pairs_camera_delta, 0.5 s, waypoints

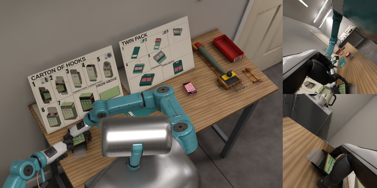R -287 219 1760, -9 61 79, -95 19 -26, 80, tips 15 0 124, 21 94 125, 4 95 125. L -294 232 1527, 24 17 96, -66 75 4, 22, tips 16 -28 125, 21 -65 126, 4 -65 125. Base. Camera 1567, 9 -61 -79

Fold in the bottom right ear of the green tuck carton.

R: position x=-5 y=+3 z=-3 rotation rx=-0.2 ry=-0.3 rz=+1.8 grip=-34 thumb thumb_x=+0 thumb_y=+14 thumb_z=+0 index index_x=+0 index_y=-15 index_z=+0 middle middle_x=+0 middle_y=-15 middle_z=+0 | L: position x=+0 y=+0 z=+0 rotation rx=+0.0 ry=+0.0 rz=+0.1 grip=-14 thumb thumb_x=-1 thumb_y=-8 thumb_z=-2 index index_x=+0 index_y=+6 index_z=+0 middle middle_x=+0 middle_y=+5 middle_z=-1 | base forward=+0 left=+0 turn_left=+0.0
